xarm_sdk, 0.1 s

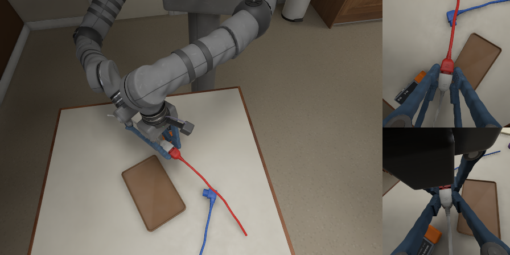R 659 -34 160, 38 67 -64, 87 -50 0, 26. L 676 -5 159, 7 14 -99, 87 -50 -1, 29. Camera 952 126 763, -51 -12 -85, -17 98 -3
right.set_servo_cartesian([658.6, -34.4, 159.6, 179.9, -50.4, 60.2])
right.set_gripper_position(175)
left.set_servo_cartesian([676.1, -4.6, 158.8, -179.5, -9.0, 60.0])
left.set_gripper_position(198)

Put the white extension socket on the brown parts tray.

right.set_servo_cartesian([658.4, -35.4, 159.4, 179.8, -50.5, 60.3])
right.set_gripper_position(7)
left.set_servo_cartesian([675.9, -5.5, 158.7, -179.5, -9.1, 60.1])
left.set_gripper_position(301)
